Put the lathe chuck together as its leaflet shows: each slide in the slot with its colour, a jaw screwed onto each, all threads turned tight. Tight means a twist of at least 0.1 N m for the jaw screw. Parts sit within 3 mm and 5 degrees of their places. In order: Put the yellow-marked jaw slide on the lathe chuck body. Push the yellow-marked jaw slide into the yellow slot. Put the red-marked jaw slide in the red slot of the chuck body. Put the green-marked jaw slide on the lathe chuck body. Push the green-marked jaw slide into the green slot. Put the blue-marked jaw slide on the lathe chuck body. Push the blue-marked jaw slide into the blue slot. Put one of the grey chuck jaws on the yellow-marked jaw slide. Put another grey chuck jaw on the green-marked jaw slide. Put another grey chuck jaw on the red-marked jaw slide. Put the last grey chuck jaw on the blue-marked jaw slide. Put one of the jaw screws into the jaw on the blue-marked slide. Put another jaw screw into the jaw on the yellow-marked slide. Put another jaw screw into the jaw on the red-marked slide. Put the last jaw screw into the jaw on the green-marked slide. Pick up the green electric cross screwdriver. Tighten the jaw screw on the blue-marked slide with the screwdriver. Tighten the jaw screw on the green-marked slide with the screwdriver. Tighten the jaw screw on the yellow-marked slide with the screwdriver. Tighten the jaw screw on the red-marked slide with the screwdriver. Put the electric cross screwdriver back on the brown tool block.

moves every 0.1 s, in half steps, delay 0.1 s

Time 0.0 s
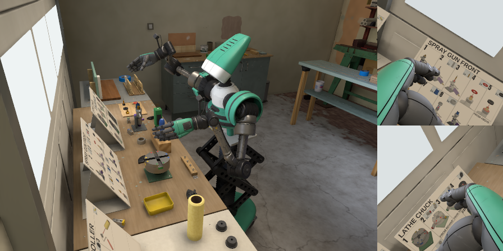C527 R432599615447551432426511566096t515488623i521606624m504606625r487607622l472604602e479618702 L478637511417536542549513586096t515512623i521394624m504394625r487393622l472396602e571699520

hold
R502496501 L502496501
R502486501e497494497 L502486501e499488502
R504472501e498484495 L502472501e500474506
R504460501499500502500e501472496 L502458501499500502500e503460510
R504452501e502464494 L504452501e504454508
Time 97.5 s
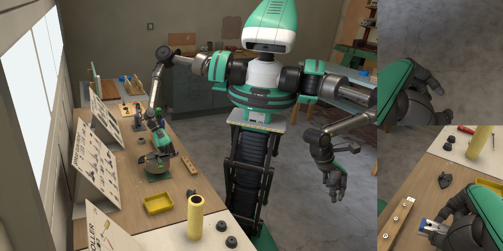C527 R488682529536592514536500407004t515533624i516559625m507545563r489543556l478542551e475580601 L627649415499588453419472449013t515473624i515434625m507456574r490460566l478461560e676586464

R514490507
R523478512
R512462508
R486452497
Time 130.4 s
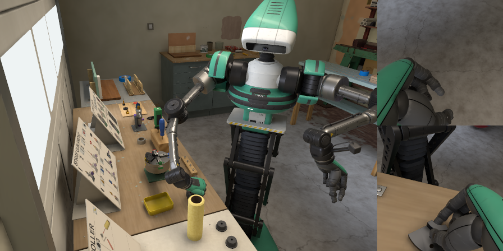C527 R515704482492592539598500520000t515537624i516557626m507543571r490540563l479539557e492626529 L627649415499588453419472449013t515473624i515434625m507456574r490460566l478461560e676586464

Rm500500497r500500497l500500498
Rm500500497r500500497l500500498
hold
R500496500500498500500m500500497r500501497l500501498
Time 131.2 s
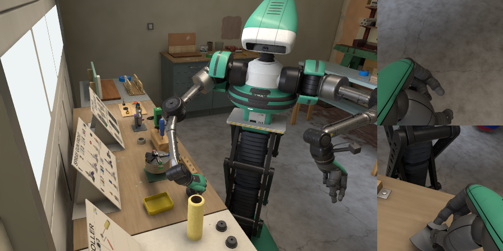C527 R514698482489592538596500527000t514537624i516557626m507544564r491541557l479541552e490625530 L627649415499588453419472449013t515473624i515434625m507456574r490460566l478461560e676586464

R478426520500448500500
R475420523500442500500t504513496m500501499r500502499l500501500e475450498
R471420528502438501500e472432495
R466420531502436501500e470420496
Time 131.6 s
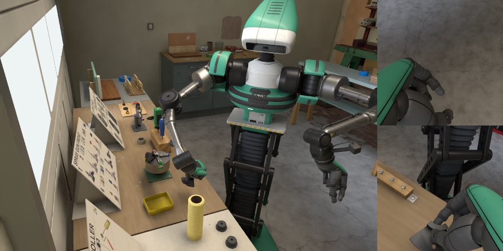C527 R509683486476592530579501561000t514537624i516557626m507545563r490543556l478542551e485617530 L627649415499588453419472449013t515473624i515434625m507456574r490460566l478461560e676586464

R460428537502436501500e468418506
R451436542502438501500e470418513
R442452550502438501500e469420529
R436470556503438499500e471444541
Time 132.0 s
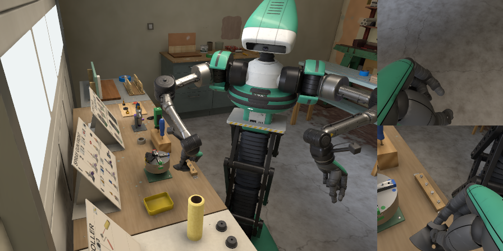C527 R500669494464592516544501590000t514537624i516557626m507546563r490543556l478542551e478600532 L627649415499588453419472449013t515473624i515434625m507456574r490460566l478461560e676586464

R431486559503438499500e470468557
R428494560502438501500e469478570
R430500560502438501500
R433498557502440501500
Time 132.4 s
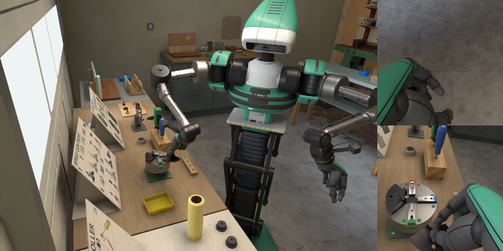C527 R485667505461592500501501600000t514537624i516557626m507546563r490543556l478542551e472592544 L627650415499588453419472449013t515473624i515434625m507456574r490460566l478461560e676586464

R442504550501448503500
R452512540501456503500
R468526525500470500500t505513496
R483532511500484500500
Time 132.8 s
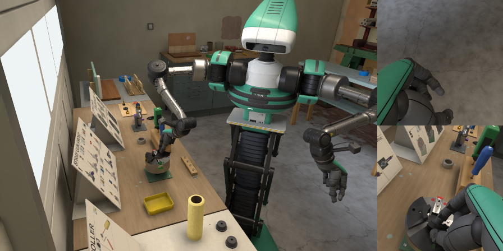C527 R474669514463592486466500594000t514537624i516557626m507546563r490543556l478542551e468590560 L627649416499588453419472449013t515473624i515434625m507456574r490460566l478461560e676586464

R495524502
R500508500
hold
hold
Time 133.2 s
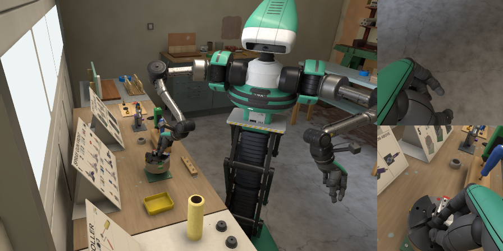C527 R473673514464592485462500593000t516537625i516557626m507546563r490543556l478542551e467591562 L627649415499588453419472449013t515473624i515434625m507456574r490460566l478461560e676586464

R499500502498504499500
R499502504498506499500
R499502504496508499500
R499502504496508499500
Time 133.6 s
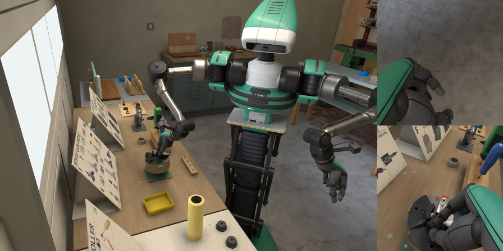C527 R473674515464592485465501594000t516537625i516557626m507546563r490543556l478542551e467592563 L627649416499588453419472449013t515473624i515434625m507456574r490460566l478461560e676586464

R499502504496508499500
R498502506497508497500
R498502506497508497500
R498502506496506499500
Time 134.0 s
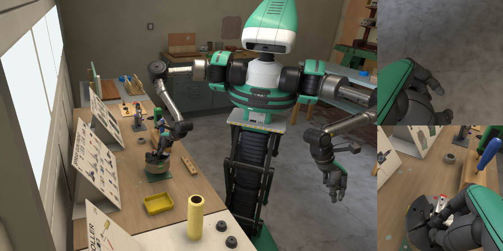C527 R472674516465592485470504595000t516537625i516557626m507546563r490543556l478542551e467592564 L627649415499588453419472449013t515473624i515434625m507456574r490460566l478461560e676586464

R499506504496504499500
R499508504
R499508504502500501500
R498504506506498502500
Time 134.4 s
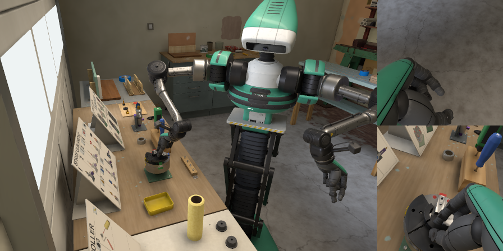C527 R472676517465592484473506596000t516537625i516557626m507546563r490543556l478542551e467592565 L627649415499588453419472449013t515473624i515434625m507456574r490460566l478461560e676586464

R498502506506496502500
R498502506506494502500
R499502504506486502500t502513495
R500502500504484501500
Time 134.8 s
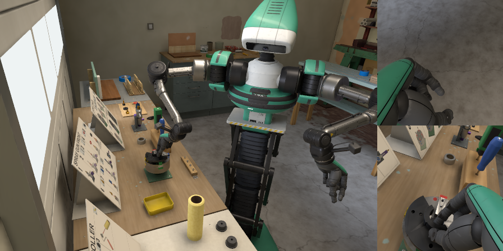C527 R471677518464592487469502595000t517537625i516557626m507546563r490543556l478542551e467593564 L627649415499588453419472449013t515473624i515434625m507456574r490460566l478461560e676586464

R502504501502504501500
R503502499500524500500
R503502499500514500500
R500504500502494501500
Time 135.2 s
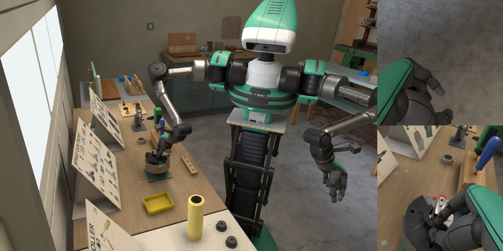C527 R472678518463592490474500597000t516537624i516557626m507546563r490543556l478542551e467593562 L627649415499588453419472449013t515473624i515434625m507456574r490460566l478461560e676586464

R499504502502488501500
Rt501512496
R500504500
hold
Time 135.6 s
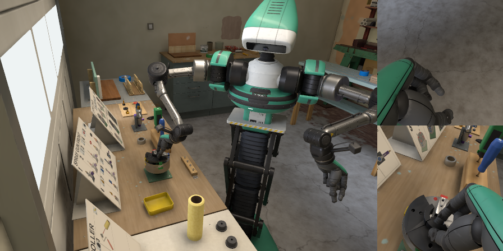C527 R472678518463592489469499595000t517537624i516557625m507546563r490543556l478542551e467593562 L627649416499588453419472449013t515473624i515434625m507456574r490460566l478461560e676586464

Rt500509497i502491497
R500502500t500503499i501497499
R500498500t500499500i500501500
Rt500499500
R498496499t500498500i499501500
Rt500498500i499502500
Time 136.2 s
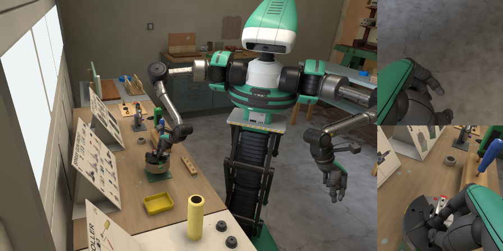C527 R472678518463592489468499595001t517535624i516558626m507545563r490543556l478542551e467593562 L627649415499588453419472449013t515473624i515434625m507456574r490460566l478461560e676586464

R500498500t500496500i499504500
Rt500497500
Rt499498500m500500503r500500503l500500502
R502496501t499498500i500502500m500498507r500500504l501498505
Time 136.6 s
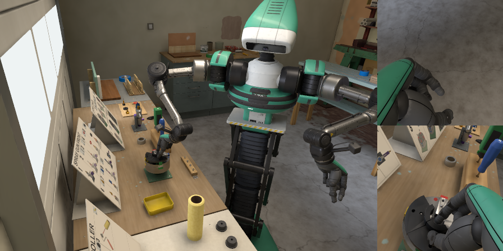C527 R472677518463592489468499595007t517532624i515562626m507545563r490543556l478542551e467593563 L627649415499588453419472449013t515473624i515434625m507456574r490460566l478461560e676586464

R508480503t499497500i500503500m500497506r500499504l501497504e498488506
R517464506t499497500m499499506r500498506l500498504
R544464513m499501504l500500503
R572474519m499501503r500498503l500500503
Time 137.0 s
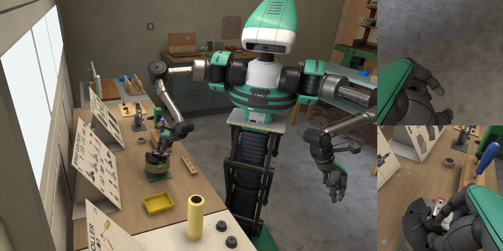C527 R473674518463592488468499595010t516529624i515565626m507543570r490542562l478539556e467591564 L627649415499588453419472449013t515473624i515434625m507456574r490460566l478461560e676586464

R595486525m500500502r500500502
R605492528m500500502r500500502
R605496528r500500501l501500501
R598500528e510512440
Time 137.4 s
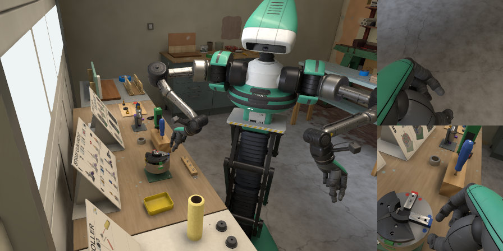C527 R491670523463592488468499595011t515528624i515566626m506543573r490541566l478539559e468593559 L627649416499588453419472449013t515473624i515434625m507456574r490460566l478461560e676586464

R583502524
R566500519
R538500511
hold
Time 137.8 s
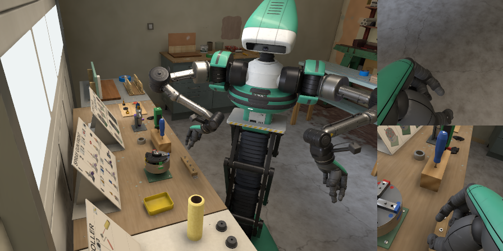C527 R508670528463592488468499595011t515528624i515566626m506544574r490540566l479539560e471596547 L627649415499588453419472449013t515473624i515434625m507456574r490460566l478461560e676586464

hold
hold
hold
hold
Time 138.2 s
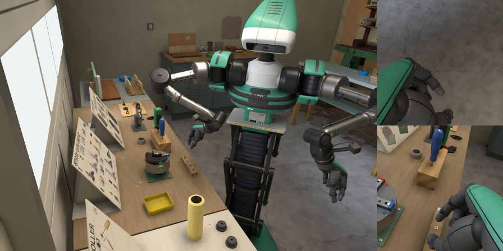C527 R510670529463592489468499595011t515528624i515566626m506544574r490540566l479539560e471596546 L627649415499588453419472449013t515473624i515434625m507456574r490460566l478461560e676586464

B498496494
B494490482
B489483469
B485476458
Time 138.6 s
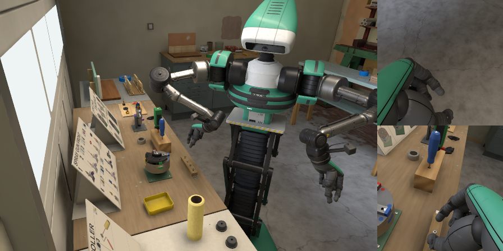C527 R508670533463592490472499596011t515528624i515566626m506544574r490540566l479539560e470596550 L621650416497588453417472451013t515473624i515434625m507456574r490460566l478461560e673586464

B481470448
B477466439
R499500502498500499500 B475463433
R504498501 B474461429
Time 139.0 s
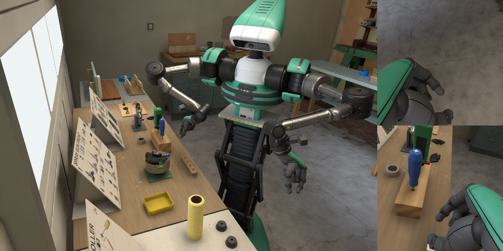C527 R497670560462592496487499599011t515528624i515566626m506544574r490540566l479539560e463596579 L590649427490588454411472465013t515473624i515434625m507456574r490460566l478461560e652586464

B473460428
B473460429
B475462433
B478466439
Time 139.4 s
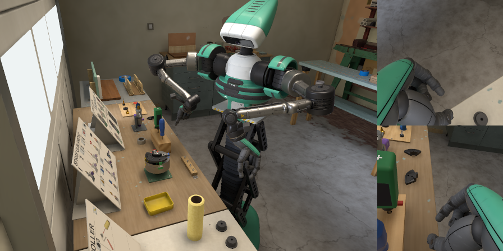C527 R490670596462592503507500600011t515528624i515566626m506544574r490540566l479539560e461596622 L554649447481588457405472484013t515473624i515434625m507456574r490460566l478461560e622586471

B481471448
B485476458
B489483469
B494490482
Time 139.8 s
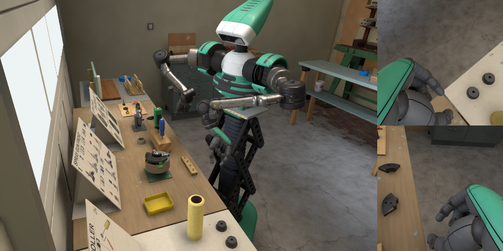C527 R490670622463592508521500598011t515528624i515566626m506544574r490540566l479539560e465596654 L532649465475588460404472498013t515473624i515434625m507456574r490460566l478461560e601586480

hold
hold
hold
hold
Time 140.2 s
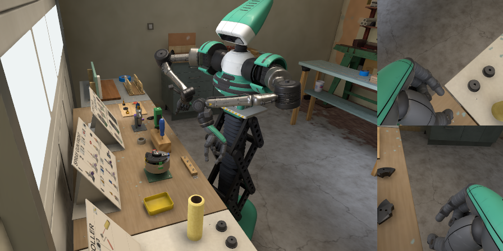C527 R490670625463592509523500597011t515528624i515566626m506544574r490540566l479539560e466596660 L529649467474588460404472500013t515473624i515434625m507456574r490460566l478461560e597586482

hold
hold
R489490507500514500500
R477480511500528500500
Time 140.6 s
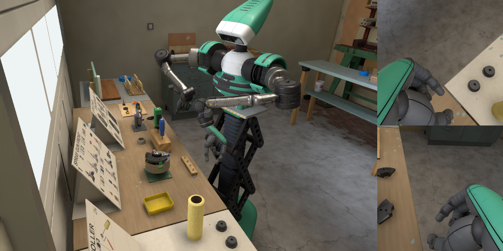C527 R490670625463592509524500597011t515528624i515566626m506544574r490540566l479539560e466596660 L529649467474588460404472500013t515473624i515434625m507456574r490460566l478461560e597586482

R462474517500542500500
R454472524500552500500
R443476531500560500500
R436482537500564500500
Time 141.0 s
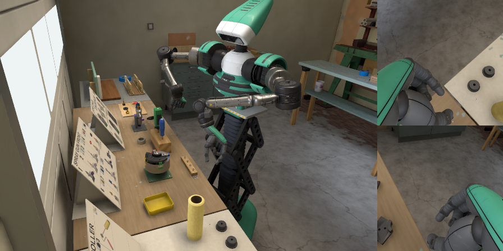C527 R482664629468592521554500584011t515528624i515566626m506544574r490540566l479539560e469593669 L529649467474588460404472499013t515473624i515434625m507456574r490460566l478461560e597586482

R432490538499566502500
R430498537501568503500
R435518535502568501500
R443536531500566500500
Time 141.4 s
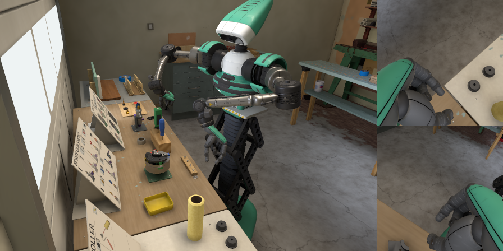C527 R468663637481592534587500549011t515528624i515566626m506544574r490540566l479539560e474592680 L529649467474588460404472500013t515473624i515434625m507456574r490460566l478461560e597586482

R455556525499564502500
R469570517501558503500
R484586509501536503500e487514476
R494594504e484520467
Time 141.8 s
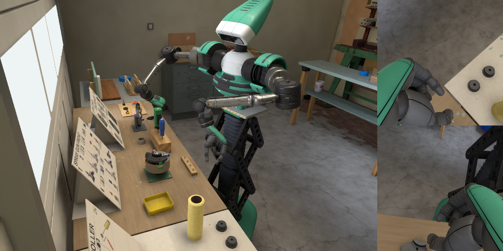C527 R460676642498592539600500507011t515528624i515566626m506544574r490540566l479539560e474594681 L529649467474588460404472500013t515473624i515434625m507456574r490460566l478461560e597586482

R497582501
R502562501
R500534500
hold
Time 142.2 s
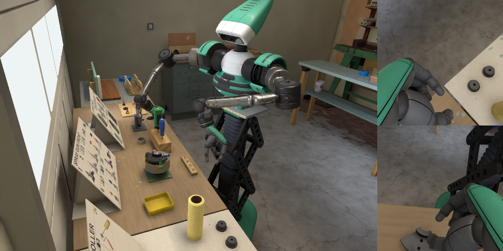C527 R460691642498592539600500505011t515528624i515566626m506544574r490540566l479539560e471599674 L529649467474588460404472499013t515473624i515434625m507456574r490460566l478461560e597586482

R502500501
hold
R502502501
R501516509500496500500
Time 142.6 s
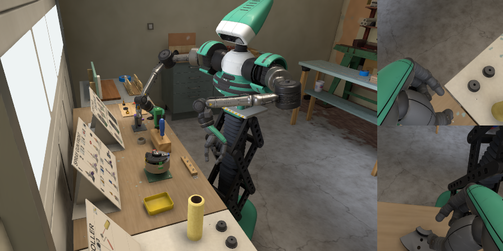C527 R460692642498592539600500506011t515528624i515566626m506544574r490540566l479539560e471599674 L529649467474588460404472500013t515473624i515434625m507456574r490460566l478461560e597586482

R502530518500492500500
R503540522500492500500
R504542520500494500500
R502540511500496500500
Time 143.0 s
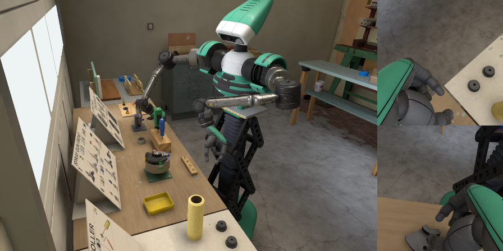C527 R460698646496592539600500510011t515528624i515566626m506544574r490540566l479539560e471601673 L529649467474588460404472500013t515473624i515434625m507456574r490460566l478461560e597586482

R501532504
R500518500
hold
hold
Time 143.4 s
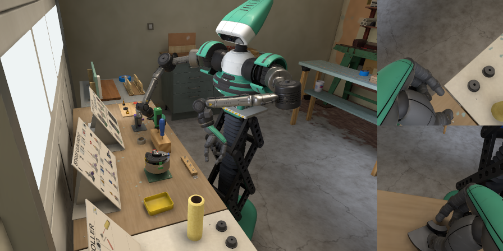C527 R460704646496592539599500511011t515528624i515566626m506544574r490540566l479539560e471604671 L529649467474588460404472500013t515473624i515434625m507456574r490460566l478461560e597586482

hold
R497498501500498500500t499503500i500495500
Rt499505500i500493500
Rt500505500i501493500
Rt500504500i501493499
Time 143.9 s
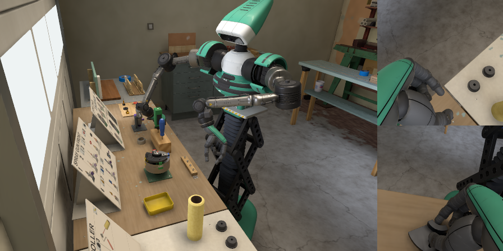C527 R460704647495592539599500512005t515532624i515560626m506544574r490540566l479539560e471604671 L529649467474588460404472500013t515473624i515434625m507456574r490460566l478461560e597586482

Rt500504500i500497499
Rt500504500i500499499
Rt500502499i500497499
Rt500505498i501492498m500500498r500500498l500500499
Rt501508497i502490497m500500497r500500497l500500497
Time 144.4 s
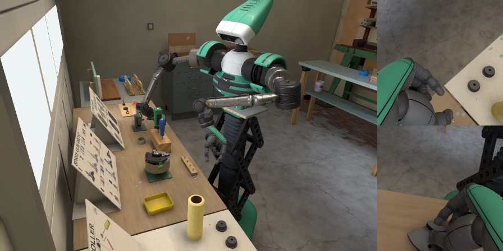C527 R460704647495592539599500512001t515535625i516557625m506544574r490540566l479539560e471604671 L529649467474588460404472499013t515473624i515434625m507456574r490460566l478461560e597586482

Rm500500497r500500497
Rm500500497r500500497l501500497
Rt501509497m500500497r500500497
Ri501491497m500500497r500500497l501501498
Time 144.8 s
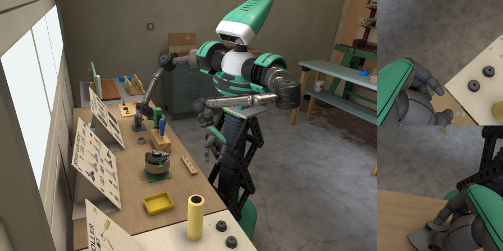C527 R460704647495592539599500512000t515535624i517555625m506544571r490540562l479539556e471604671 L529649467474588460404472500013t515473624i515434625m507456574r490460566l478461560e597586482

Rm500500497r500500497l500500498
R500494500m500500497l500500498
R503472497500502500500t501509497m500500497r500501497l500500498
R506448494500506500500t501510497m500500497l500501498
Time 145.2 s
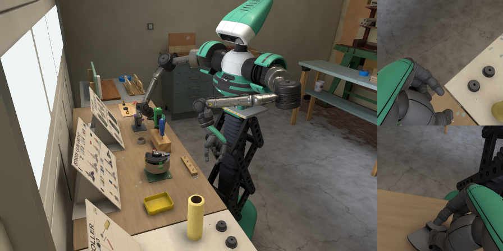C527 R460704647495592539599500512000t515535624i516555625m506544567r490540559l479540554e471604671 L529649467474588460404472500013t515473624i515434625m507456574r490460566l478461560e597586482

R515422488500512500500t502511497i501491497m500500497
R523404483500518500500t503511497i502490497m500501498r499501499l500501499
R529388476500524500500t503512496i502489496l500501499
R535380472500526500500r499501499
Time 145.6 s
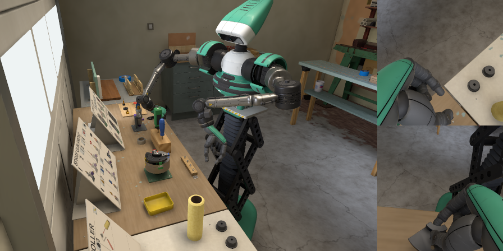C527 R463689644498592539600500505000t514535624i516555625m506545563r490541557l479541552e473598678 L529649467474588460404472499013t515473624i515434625m507456574r490460566l478461560e597586482

R538376471500526500500r500502499
R538376469501528498500i501490496
R536376468501528498500
R538378464501528498500
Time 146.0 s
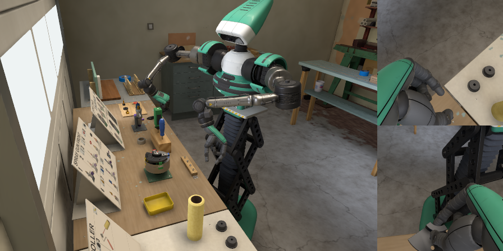C527 R471664639504592538599501486000t514535624i516554625m506545563r490543556l478541551e479592688 L529649467474588460404472499013t515473624i515434625m507456574r490460566l478461560e597586482

R536384451501528498500
R532396433501528498500
R526418407501526498500e470480464 Le501500498
R520442388501526498500t504512496e458478443 Le501500498
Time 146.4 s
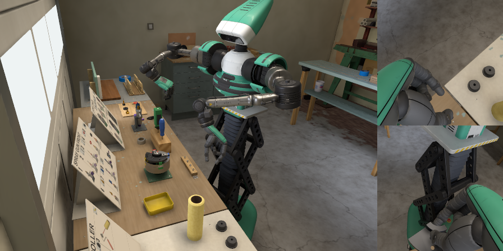C527 R478640629512592537594501467000t514535624i516555625m506545563r490543556l478541551e481589691 L529649467474588460404472500013t515473624i515434625m507456574r490460566l478461560e597586482

R512466373501528498500e452480426
R508488367498528499500e452486418
R504496366498528499500
R504498368498528499500
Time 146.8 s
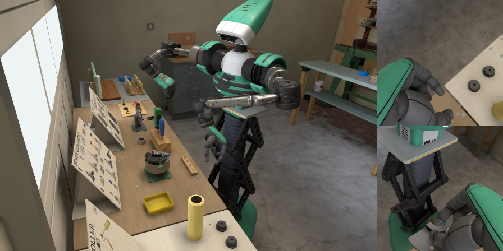C527 R482632604519592534587500450000t514535624i516555625m506545563r490543556l478541551e472585677 L529650467474588460404472499013t515473624i515434625m507456574r490460566l478461560e597586482

R504502368497528501500
R502504365497526501500
R500508367497526501500
R495516367497528501500
